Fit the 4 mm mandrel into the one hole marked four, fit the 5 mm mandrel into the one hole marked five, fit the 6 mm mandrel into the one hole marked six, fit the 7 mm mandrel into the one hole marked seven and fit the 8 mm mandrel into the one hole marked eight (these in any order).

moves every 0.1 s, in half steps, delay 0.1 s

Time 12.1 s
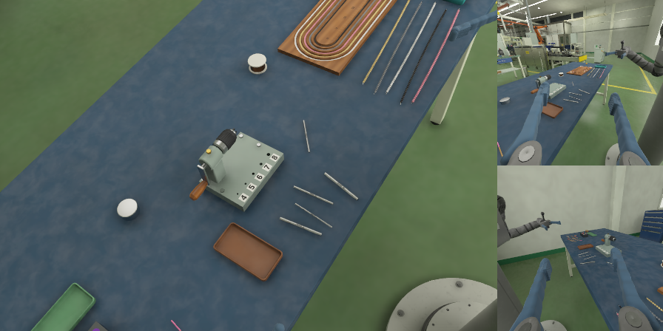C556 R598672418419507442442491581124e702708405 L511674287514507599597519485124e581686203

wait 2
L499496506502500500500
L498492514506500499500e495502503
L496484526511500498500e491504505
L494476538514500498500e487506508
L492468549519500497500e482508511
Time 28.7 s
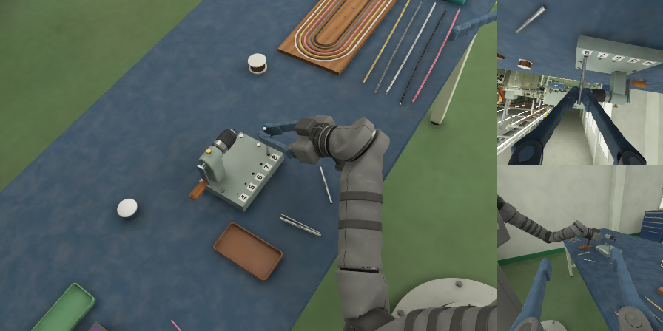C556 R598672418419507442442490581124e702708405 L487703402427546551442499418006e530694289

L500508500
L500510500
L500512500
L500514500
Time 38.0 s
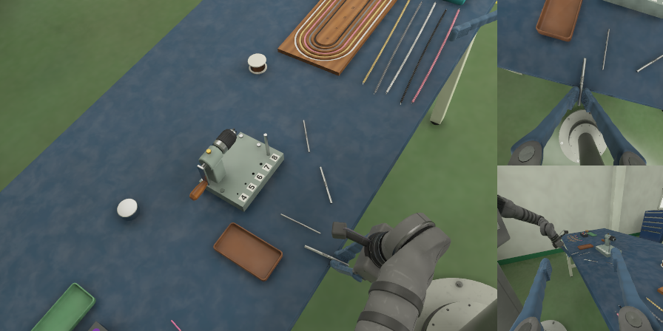C556 R598672418419507442442490581124e702708405 L522730335459588523549500587005e515663244

L464422561540438492500
L459428570558412489500
L456434572571398485500
L457440570582392481500
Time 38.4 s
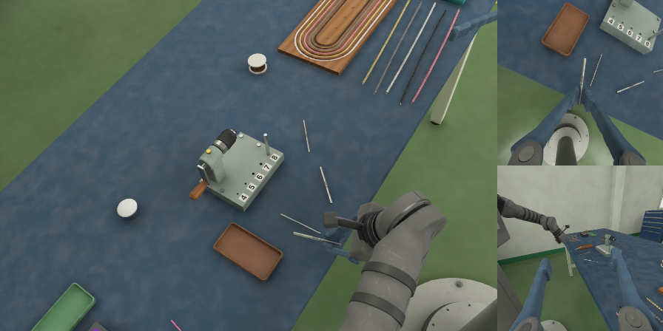C556 R598672418419507442442490581124e702708405 L518719343456586526526484595005e512662250

L457442570589390477500
L457446570591390474500
L456448572593394472500
L456452574598398469500
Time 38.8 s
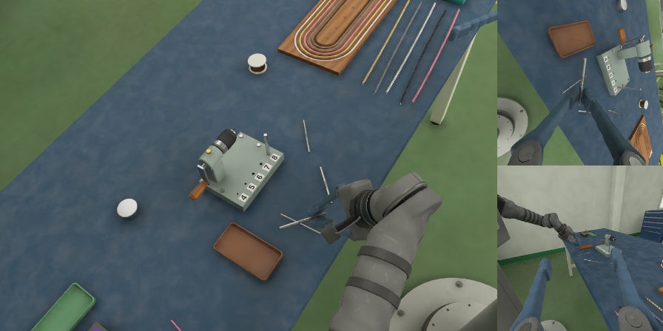C556 R598672418419507442442490581124e702708405 L511710354447578534469445578005e513666255

L456454574600400467500
L454458576603404464500
L453462578605408462500
L453468580607412460500e542572545
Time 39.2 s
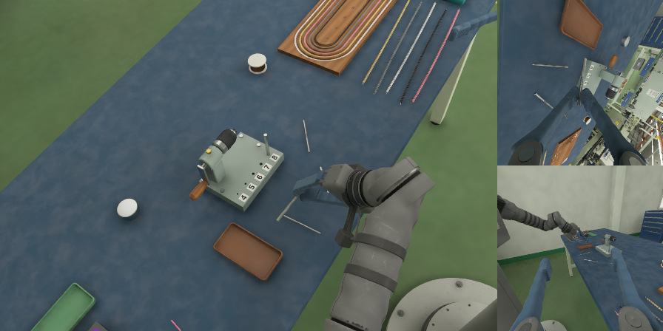C556 R598672418419507442442490581124e702708405 L504702365439568541431429515005e516675262

L453472580610416459500e547574548
L450474583612420457500e551574551
L446480585610428457500e554572555
L437494591591444464500e543552561
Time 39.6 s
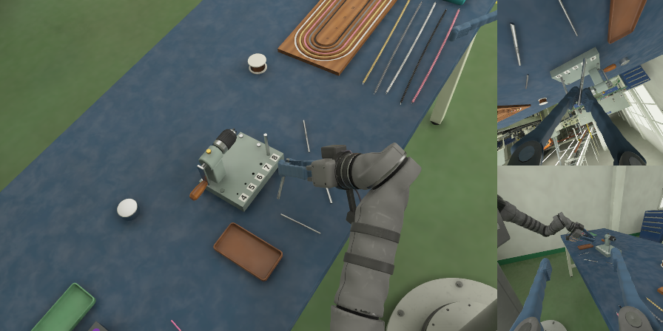C556 R598672418419507442442490581124e702708405 L496698378432557547427457447005e522687270

L430512594567462474500e527530563
L435526581541478486500e510510550
L448532561
L466526535
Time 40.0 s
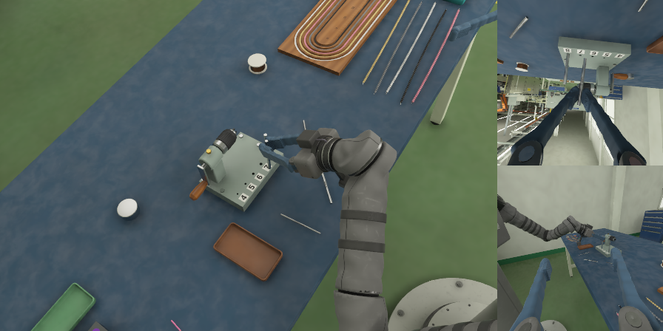C556 R598672418419507442442490581124e702708405 L486698391428548550441496419005e528693280

L481518519
hold
hold
hold
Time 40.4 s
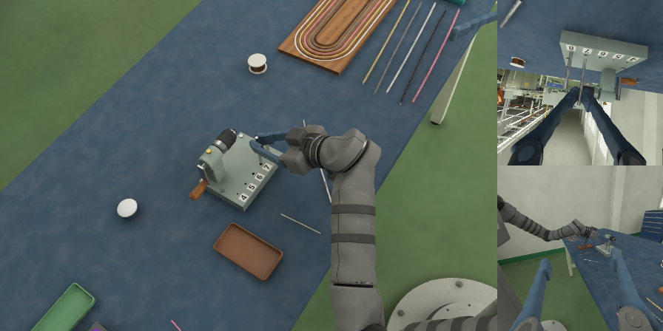C556 R598672418419507442442490581124e702708405 L482702396428547551442500418005e528693282

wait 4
L500502500
L500506500
L500508500498500500500
L500510500
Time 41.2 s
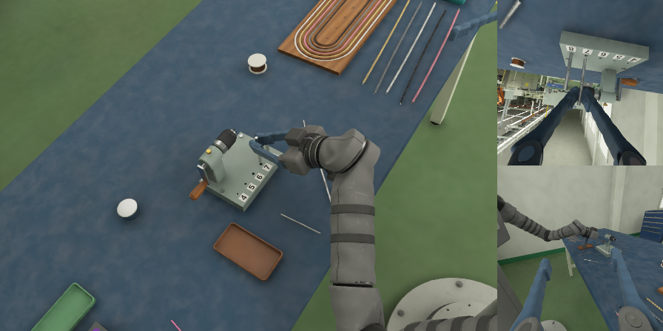C556 R598672418419507442442490581124e702708405 L482702396428547551442500418005e527693282

L500508500
L500508500
L500508500
L500508500
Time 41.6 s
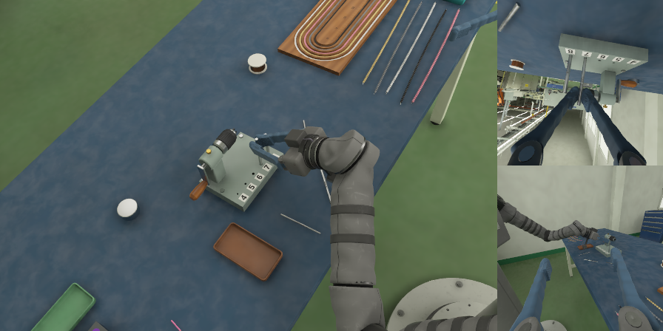C556 R598672418419507442442490581124e702708405 L482704396428547551442499418005e528693282

L500510500
L500512500
L500514498
L500514498
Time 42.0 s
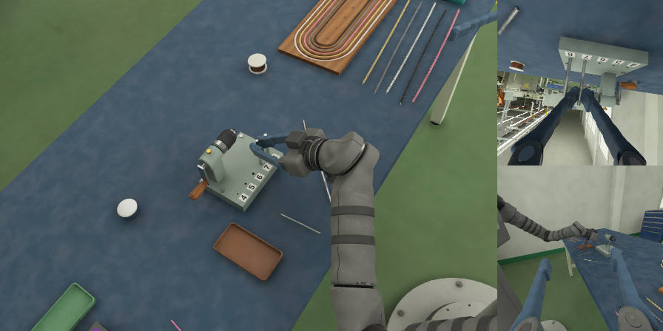C556 R598672418419507442442490581124e702708405 L482706396428547551442499418005e528693282

L500514500
L500514500
L500514500
L500514500
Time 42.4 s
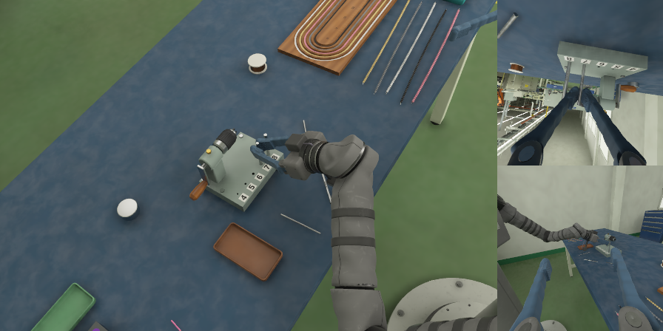C556 R598672418419507442442490581124e702708405 L482708396428547551442499418005e529694281

L498512500
hold
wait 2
L500504500500500500510
L500504500500500500507
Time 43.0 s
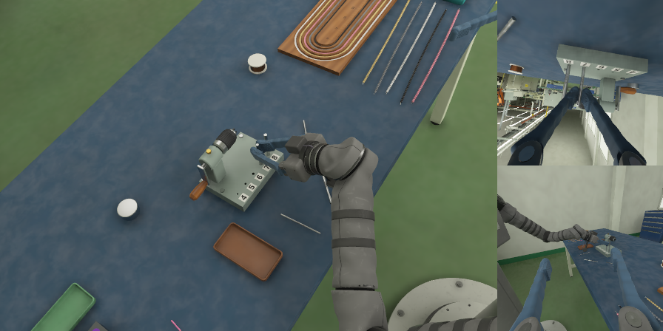C556 R598672418419507442442490581124e702708405 L482709396428547551442499418005e529694281

hold
L500502500
L504498499
L520486487
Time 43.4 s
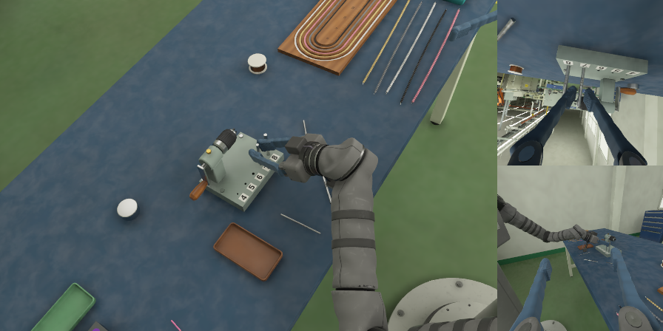C556 R598672418419507442442490581124e702708405 L482709396428547551442499418015e529694281

L538472476496504501500e499502482
L554464468472522512500e482482475
L558464469444542524500e459456475
L553472474419562536500e438430480
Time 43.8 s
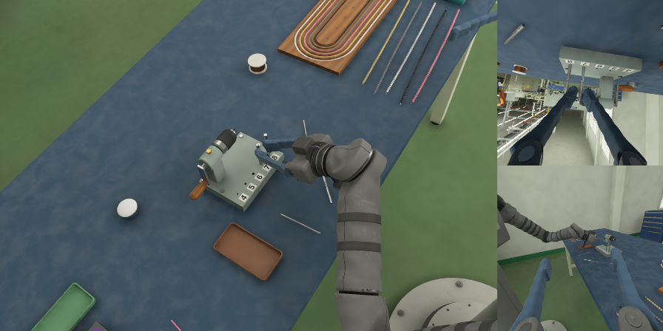C556 R598672418419507442442490581124e702708405 L486706393429548551440496420013e529695279

L550480479406576542500
L545488485402586545500
L544492489401594547497
L544498491405598548500
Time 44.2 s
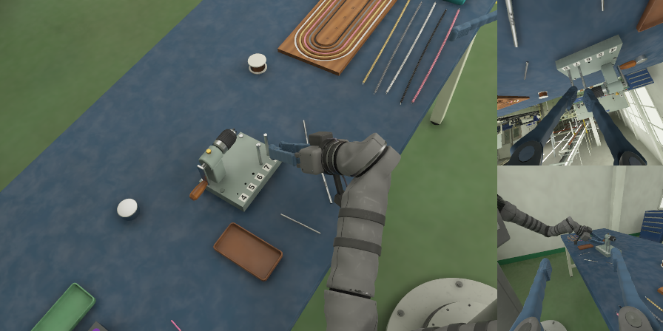C556 R598672418419507442442490581124e702708405 L494702390436557552423454456013e520684276

L544504493409602549500
L543510495414606547500
L541516494418610546497
L539522496422612546500
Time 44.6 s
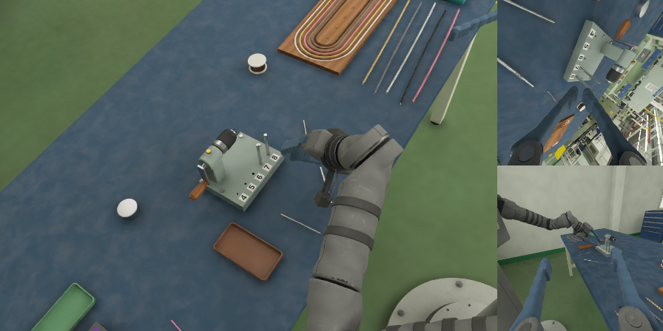C556 R598672418419507442442490581124e702708405 L501703389448568552434429526010e512670276

L537526496426616545495
L537530496432620544500
L533532495437622543500
L533534495443626542500
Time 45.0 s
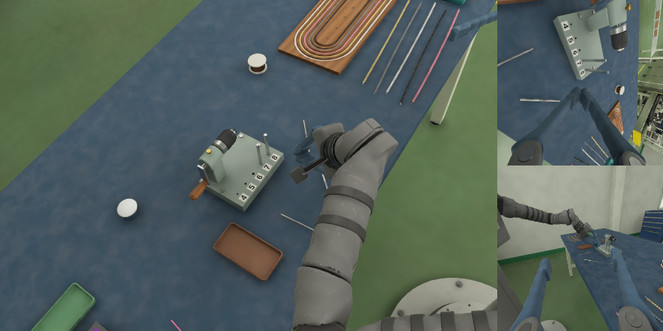C556 R598672418419507442442490581124e702708405 L507706388461577550484441579000e508659276

L531534497447628542500
L529536496453630541500
L529536496459632540500
L529536496466630537500
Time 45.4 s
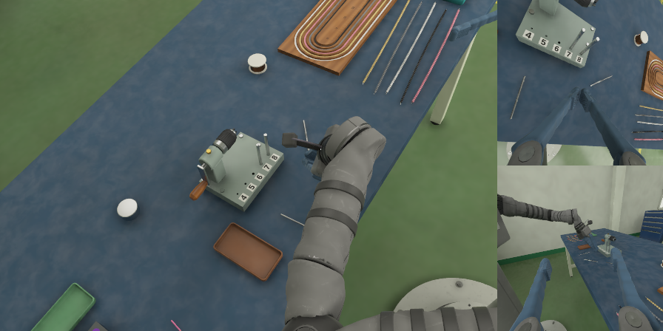C556 R598672418419507442442490581124e702708405 L512712388475585546550470581000e506653277

L529538496470624534500
L529540498478600525500
L529542496485572518500
L523532497492544511500
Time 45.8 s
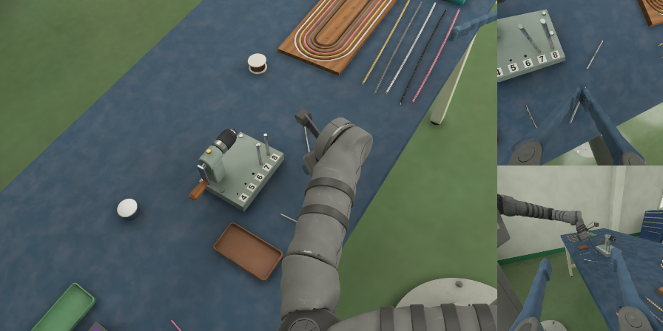C556 R598672418419507442442490581124e702708405 L516717387489590543593495536000e505651278

L514522498497524506500
L508512499
hold
hold
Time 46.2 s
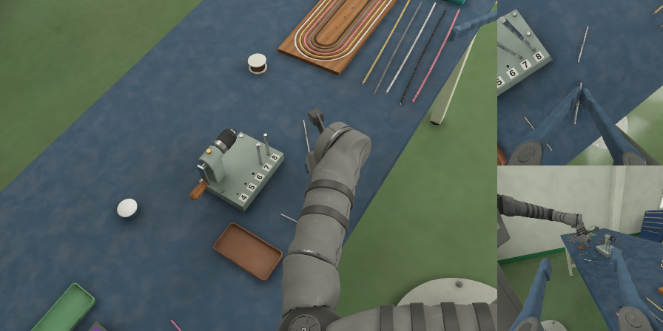C556 R598672418419507442442490581124e702708405 L519722387493591542599500517000e506653279

hold
hold
L500510500
L500518500
L500526500
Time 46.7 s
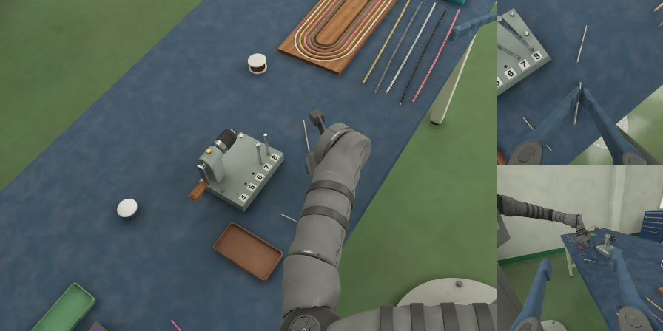C556 R598672418419507442442490581124e702708405 L519722387493591542599500517000e506653279

L500528500
L500528498
L501524496
L503516482
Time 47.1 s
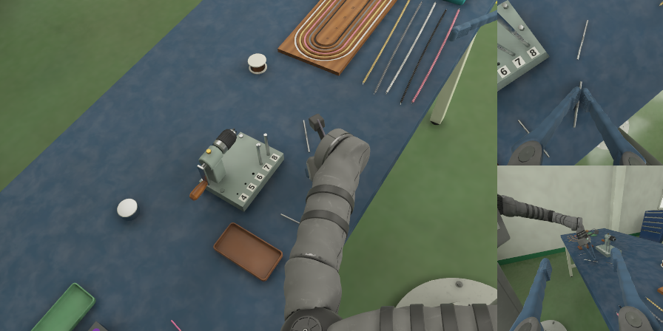C556 R598672418419507442442490581124e702708405 L520727387493591542599500517000e506655279

L506508462
L510506437
L513506415
L516506401
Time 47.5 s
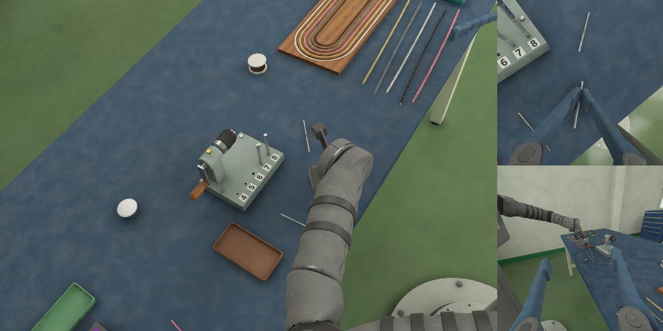C556 R598672418419507442442490581124e703708405 L520727382493590542599500516000e507656275

L517506393
L517506391
L516506395
L515506407
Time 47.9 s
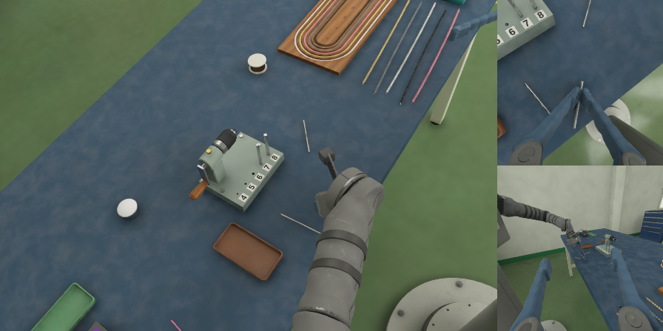C556 R598672418419507442442490581124e702708405 L523727364493590543599500517000e508654257

L512506423
L508506449
hold
L504506486
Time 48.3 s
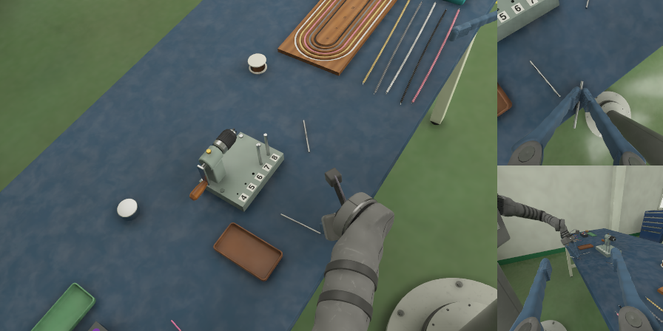C556 R598672418419507442442490581124e702708405 L525727355493590542599500517000e510653248

hold
hold
hold
L501506494
L501504492498500500510
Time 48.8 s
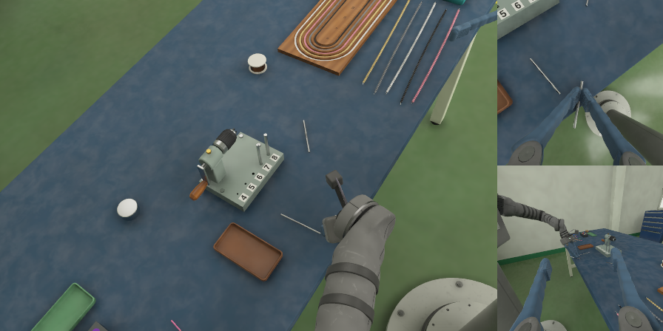C556 R598672418419507442442490581124e702708405 L525728354493590542599500516000e510653247

L501500492498500500509
L502494490
L503492480500500500500
L505494466502502500500
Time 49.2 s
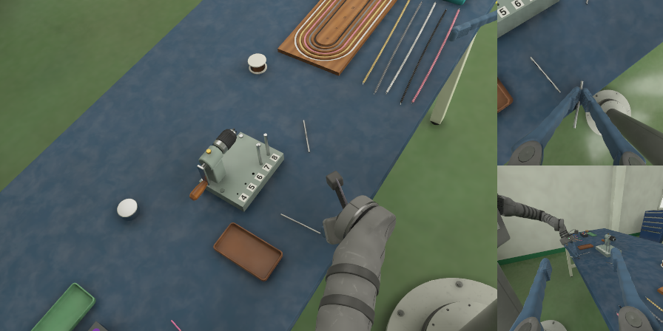C556 R598672418419507442442490581124e702708405 L525727353493591541599500516000e510653247

L506496450506502501500
L508498438508504501500
L508502434508504501500
L508506438
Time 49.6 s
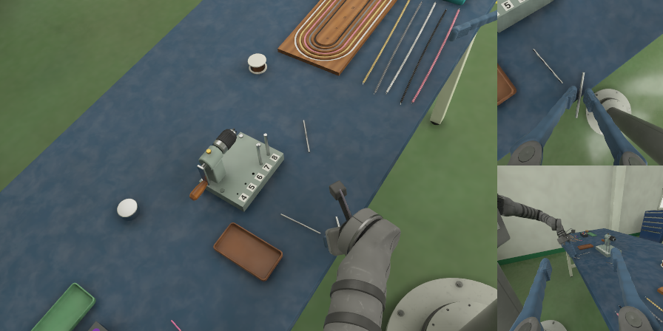C556 R598672418419507442442490581124e702708405 L526727347493590543599500515015e513651239

L507516455504502499500
L504522472
L502520486
L501514494500500500500
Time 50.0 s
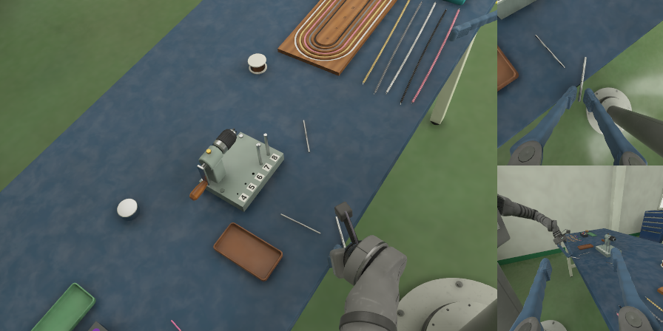C556 R598672418419507442442490581124e703708405 L527728339494588546599500514015e518650230

hold
hold
L500500500
L500500500500500500485
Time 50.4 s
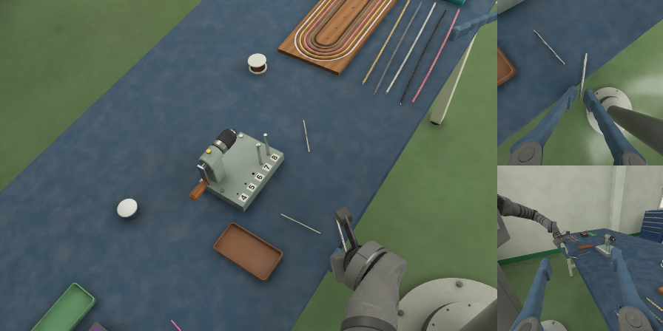C556 R598672418419507442442490581124e702708405 L527730339494588546599500514015e518650229

hold
hold
hold
hold
hold
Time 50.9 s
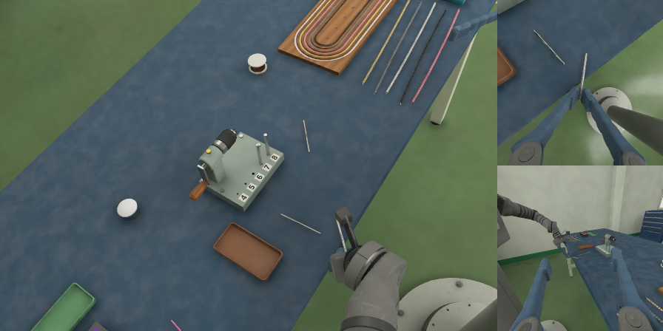C556 R598672418419507442442490581124e702708405 L527730339494588546599500514004e518650229

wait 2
L492476511500498500500
L482452522502492498500
L468430535506464489500
L459426544512432478500
L456430548519402469500
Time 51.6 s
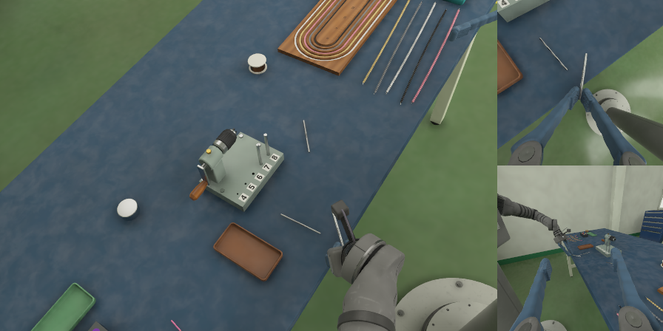C556 R598672418419507442442490581124e702708405 L525725341492588547598499519004e517649230

L456440548526384462500
L456446548533374459500
L456450546539372456500
L456452546546372455500
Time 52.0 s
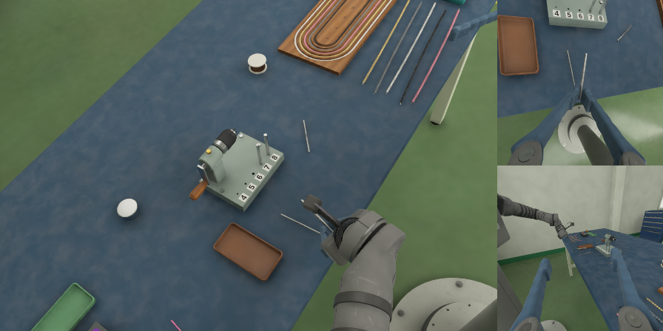C556 R598672418419507442442490581124e702708405 L518715348482585549572478566004e515649235

L456452546550374453500
L456452548554376452500
L456454548558378450500e491534545
L454456549564382451500e493538547
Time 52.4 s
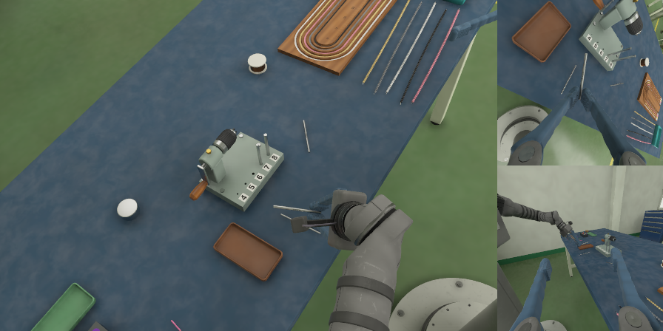C556 R598672418419507442442490581124e702708405 L511707356466578552501445583004e513655242

L454460549569384450500
L452462549575388451500
L452466549577390449500
L451468551583394450500
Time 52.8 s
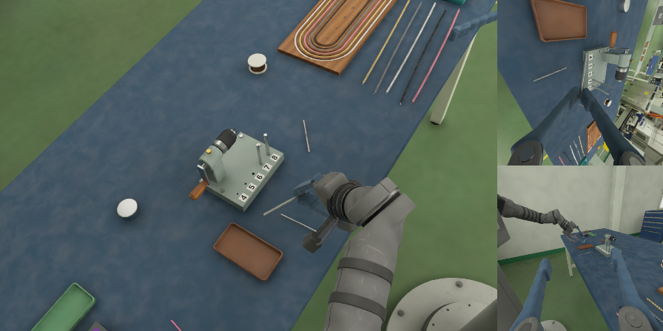C556 R598672418419507442442490581124e702708405 L504701363454571554449430549004e512660247

L451470553587396449500
L451474553591400450500
L449476553595404450500
L447480556599408451500e542592565
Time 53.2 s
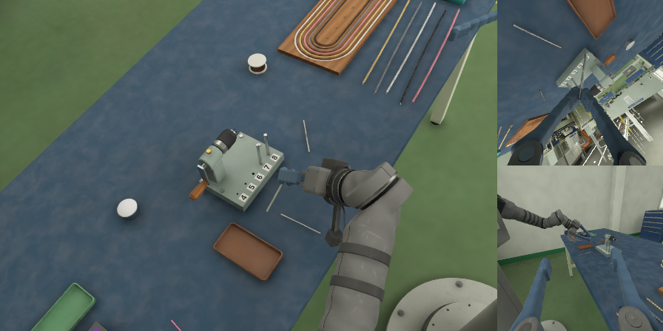C556 R598672418419507442442490581124e702708405 L497696371442561553421441482004e515671256

L442484560599416453500
L433498568583432462500
L423514575561452475500
L431526566535474485500
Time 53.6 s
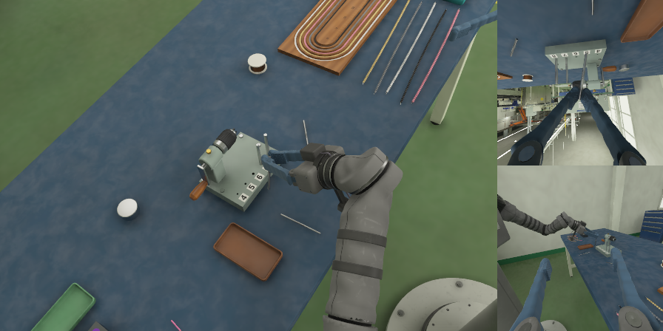C556 R598672418419507442442490581124e702708405 L486694381430550552436489424004e522686270

L446532550e504506537
L465526529e498498516
L479518517e497496506
L491510509502500500500e498496502
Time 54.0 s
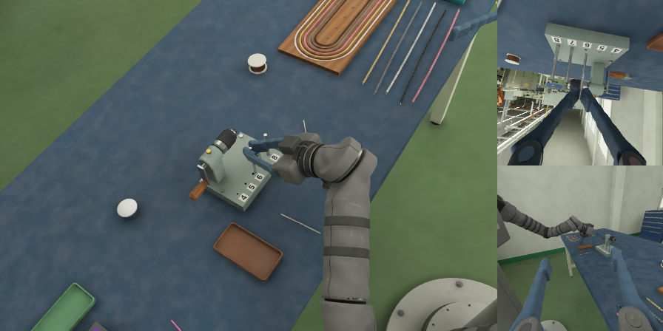C556 R598672418419507442442490581124e702708405 L478698388428547551442500418004e523688274

hold
hold
hold
hold
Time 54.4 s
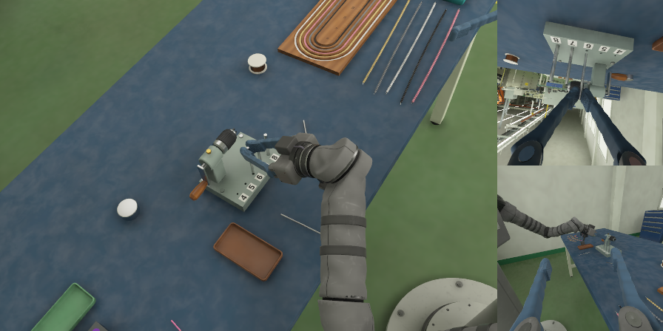C556 R598672418419507442442490581124e702708405 L477699389428547551442500418004e523687275

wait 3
L500502500
L500506500
L500508498498500500500
L502510498
L502508500
L500508500
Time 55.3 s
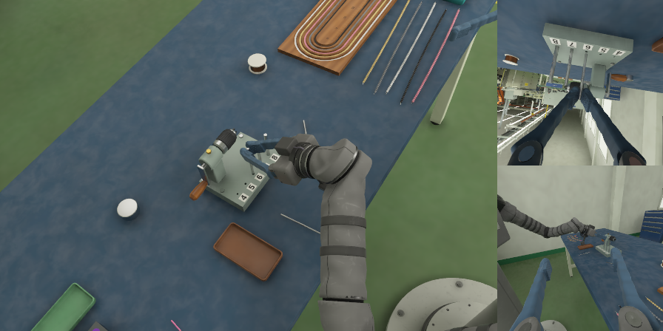C556 R598672418419507442442490581124e702708405 L477700389428547551442500418004e523687274

L500508500
L500508500
L500510500
L500512500
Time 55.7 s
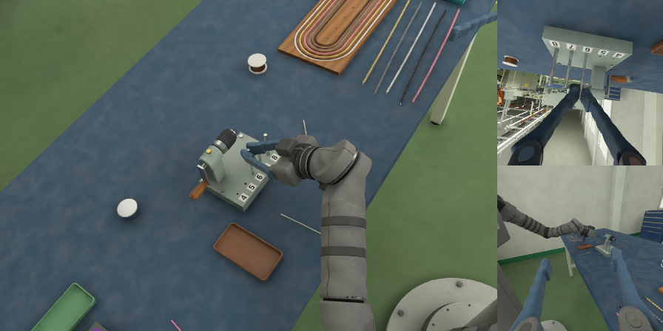C556 R598672418419507442442490581124e702708405 L477701389428547551442500418004e523688274

L500514500
L500514500
L500516500
L500516500
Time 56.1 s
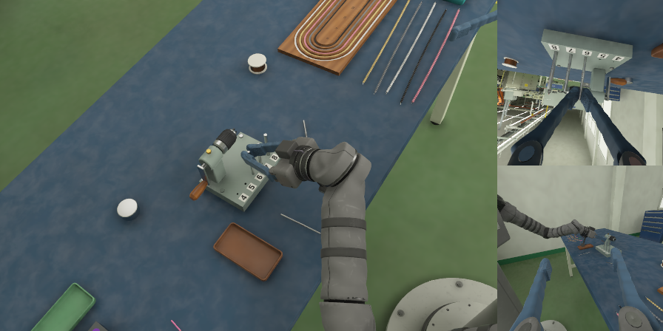C556 R598672418419507442442490581124e702708405 L477703389428547551442500418004e524688274

L500516500
L500514500
L500512500
hold
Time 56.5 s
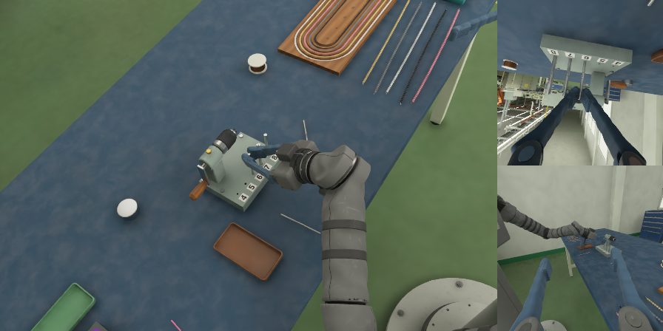C556 R598672418419507442442490581124e702708405 L477706389428547551442500419004e524689274

hold
hold
L500500500
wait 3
L500500500500500500510
L500500500500500500507
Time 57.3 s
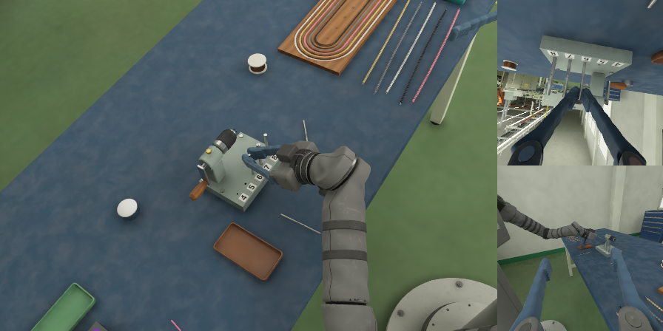C556 R598672418419507442442490581124e702708405 L477706389428547551442500418004e524689274

hold
hold
hold
L515490492
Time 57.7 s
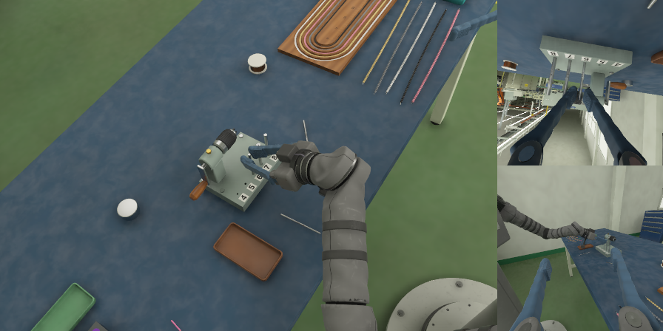C556 R598672418419507442442490581124e702708405 L477706389428547551442500419013e524689274

L535478481498502502500
L557466485479512507500
L572462495454526511500e480476525
L571468515426544517500e463450555
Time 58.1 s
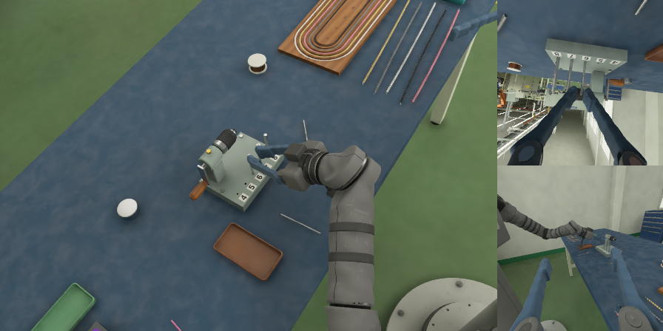C556 R598672418419507442442490581124e702708405 L483703387429548551440495420013e525690273

L564478530405560522505
L554490543395574522500
L545498550393584522515
L541506551396590518500
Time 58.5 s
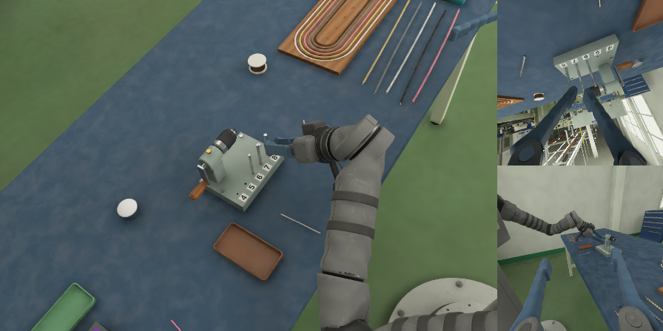C556 R598672418419507442442490581124e702708405 L492700392437564545423457453013e519682282

L539514551401596515521
L539522549405602509500
L537528546410606506511
L534534544417610503500
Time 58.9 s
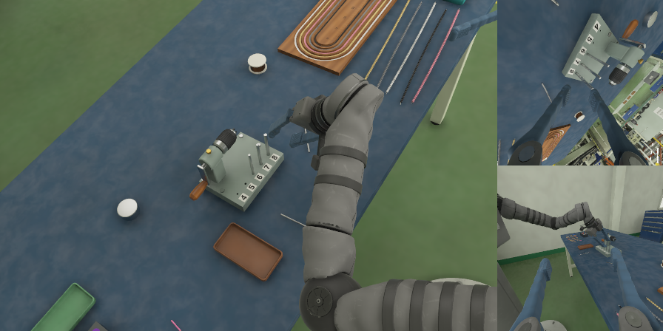C556 R598672418419507442442490581124e702708405 L498702400452581534421443523044e514669296

L532540541423614498509
L532544539430618493500
L531548535435622490500
L531548535444624485500
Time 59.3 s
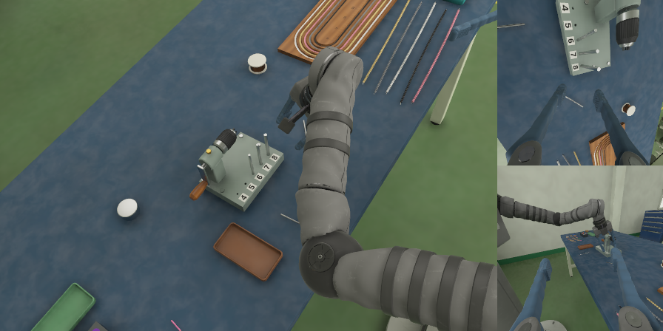C556 R598672418419507442442490581124e702708405 L503708406470593521453467582058e515661309

L529550533448626482500
L529550535457624479500
L529550535463620476500
L529552535475596478500
